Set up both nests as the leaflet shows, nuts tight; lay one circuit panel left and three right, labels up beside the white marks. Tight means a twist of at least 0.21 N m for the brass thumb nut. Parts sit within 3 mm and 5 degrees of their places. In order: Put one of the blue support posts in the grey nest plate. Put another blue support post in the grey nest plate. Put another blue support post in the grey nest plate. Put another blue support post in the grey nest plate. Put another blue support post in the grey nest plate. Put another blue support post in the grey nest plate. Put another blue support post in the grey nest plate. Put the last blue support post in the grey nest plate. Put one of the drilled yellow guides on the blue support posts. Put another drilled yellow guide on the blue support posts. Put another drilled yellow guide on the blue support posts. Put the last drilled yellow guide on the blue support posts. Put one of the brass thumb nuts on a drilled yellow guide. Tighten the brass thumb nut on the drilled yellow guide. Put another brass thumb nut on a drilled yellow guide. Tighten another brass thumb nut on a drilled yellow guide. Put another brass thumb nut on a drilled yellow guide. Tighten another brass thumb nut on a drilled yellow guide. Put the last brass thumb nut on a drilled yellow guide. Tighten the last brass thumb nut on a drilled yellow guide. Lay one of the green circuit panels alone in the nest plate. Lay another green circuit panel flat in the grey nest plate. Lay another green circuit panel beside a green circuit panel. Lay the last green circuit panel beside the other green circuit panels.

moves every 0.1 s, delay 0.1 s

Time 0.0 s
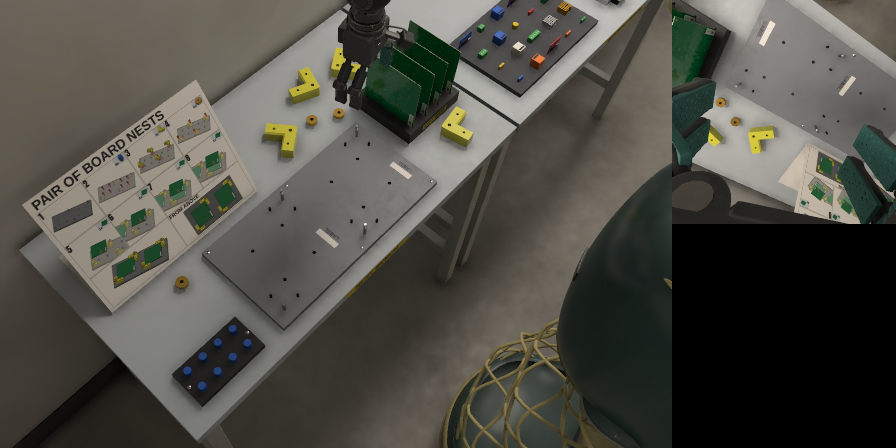C560 R512750475500600500451500413112e603621443

hold
B504500506
B513500520
R497501499 B524501538
B533502552
B537502558
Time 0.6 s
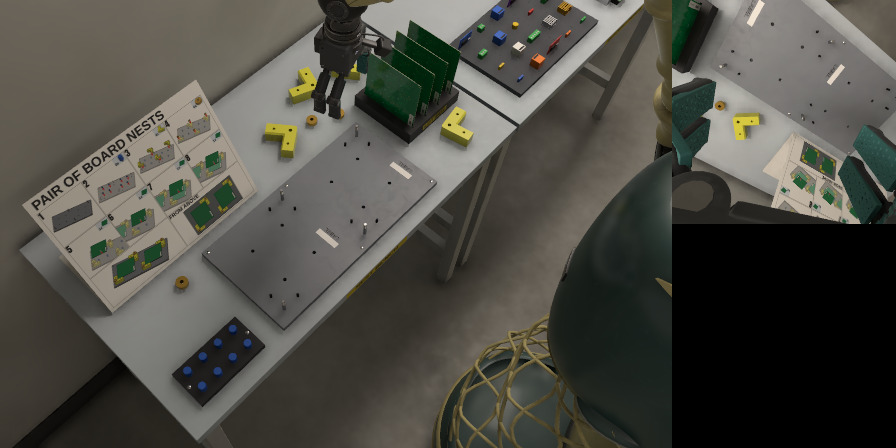C560 R497750467500600500459500409112e594621443

B536502555
R502498499 B531501547
B520501530
hold
R504498502
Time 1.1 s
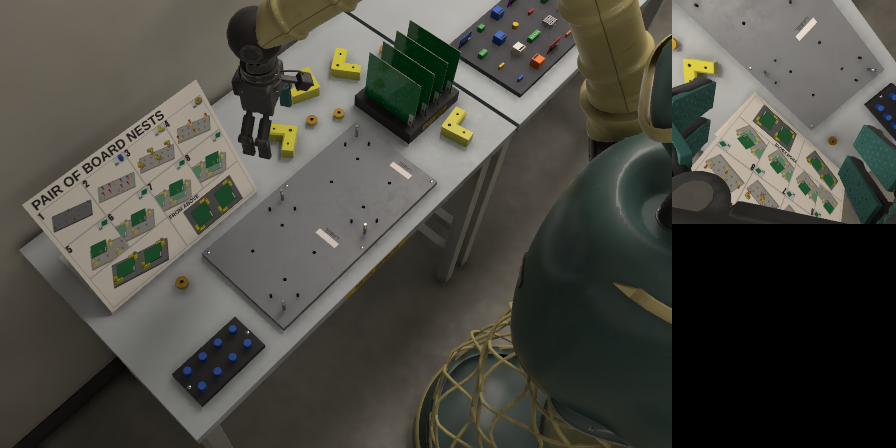C560 R467751447501600500474501404112e565621438

hold
hold
R498502499
hold
hold
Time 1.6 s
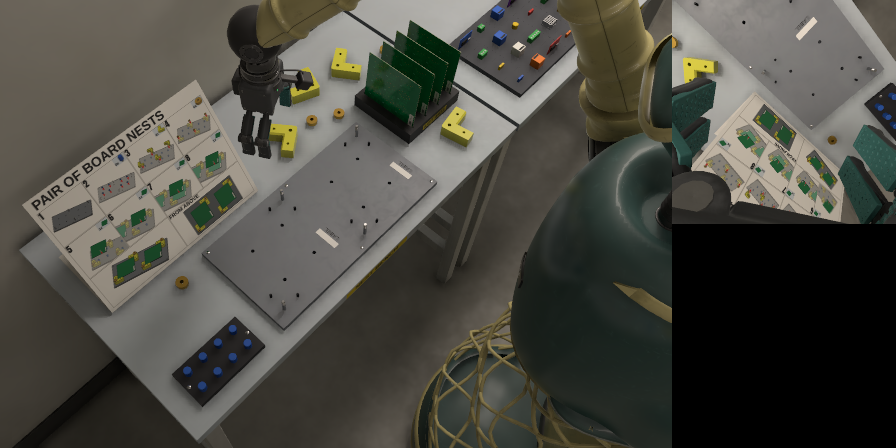C560 R467750448501600500474500404112e564621438

hold
hold
hold
hold
R501500499
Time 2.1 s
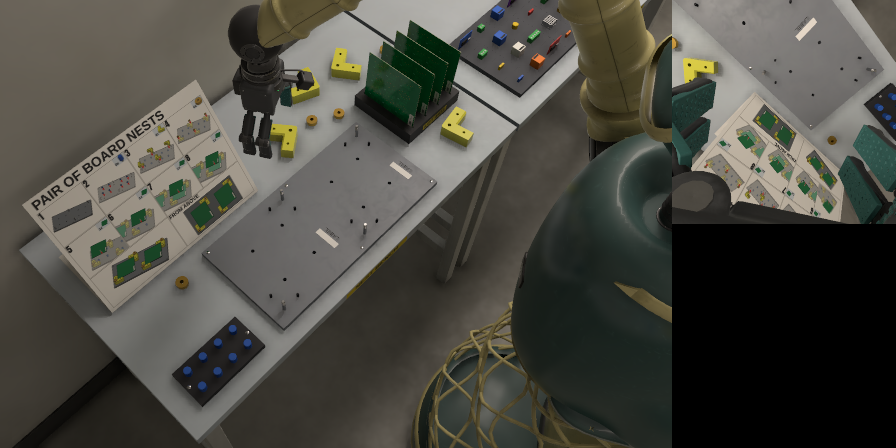C560 R468750448501600500474500404112e564621438

R501503497500500499500
R500507494500500498500e494503503
R500510491500499497500e492505506
R501513489500499497500e490507506
R501516487501499496500e487508506
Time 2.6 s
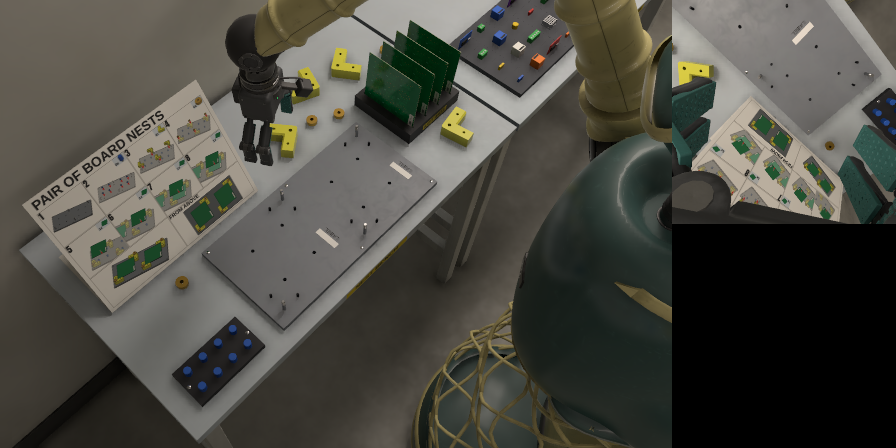C560 R468753445504600500474501403112e562622439

R501518485501499495500e484510507
R502520481501499494500e482512509
R503523480501499494500e481514510
R503524479501499494500e479515511
R504525476501499494500e477517512
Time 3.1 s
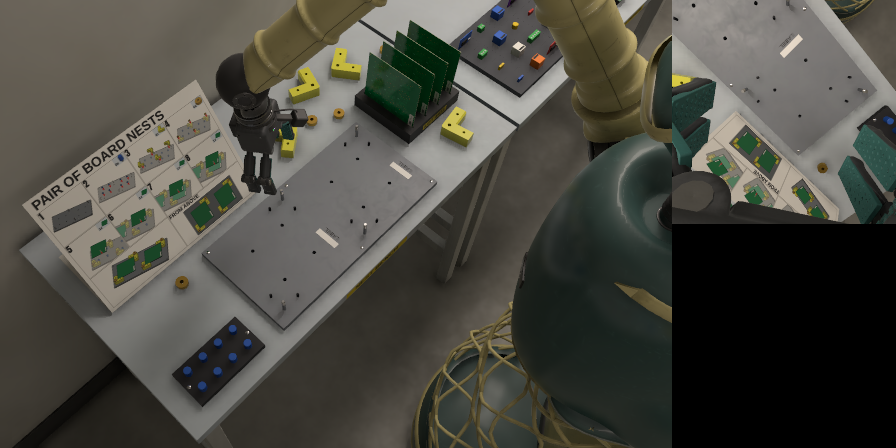C560 R469764436514599502476505403112e554628443

R504526474502499494500e476519513
R504526474502499494500e476522513
R504526473502499495500e475524514
R504526472502499496500e475526515
R504525472502499496500e474528515
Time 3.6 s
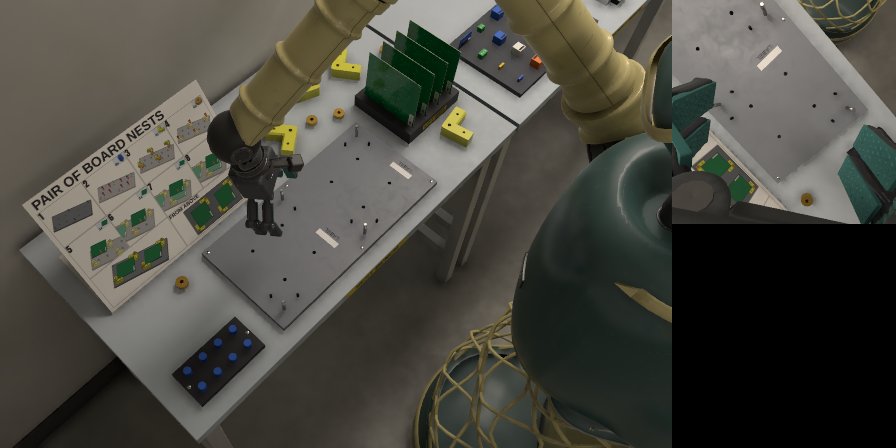C560 R471778422524597507479512403112e541639449

R504524471502499497500e474530516
R503523471502500498500e475531516
R502522471502500499500e475534516
R501520471502500500500e476535516
R500518471502501501500e477536515
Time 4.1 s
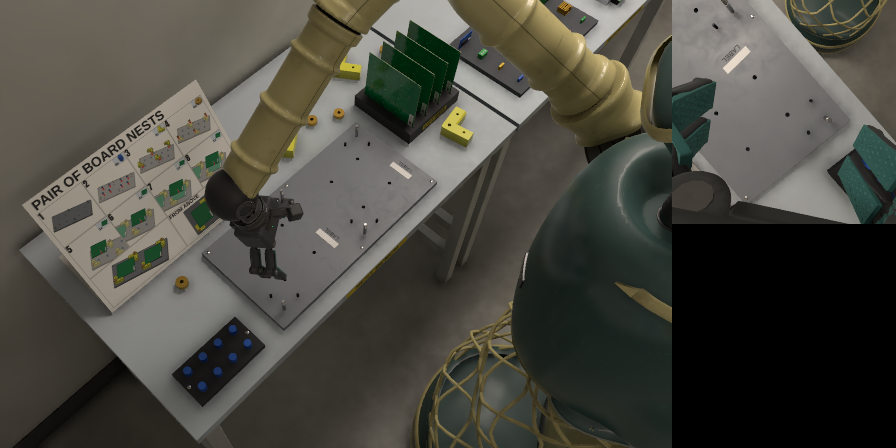C560 R472791406529595512481517403112e527655457

R499517471501502502500e478537515
R498515472501503503500e480538515
R497513474500504503500e482539515
R495512475500505504500e484539515
R494510477500506505500e485539514
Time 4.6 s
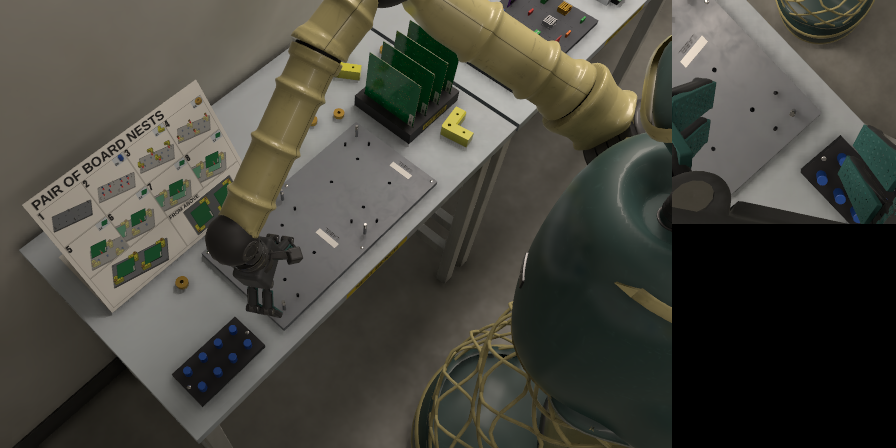C560 R471799391525596513476519405112e516675465

R492508478499506506500e487538514
R491506480499507506500e489537513
R491505482499508506500e490537511
R490504484498508506500e492537512
R489503486498508506500e493536511
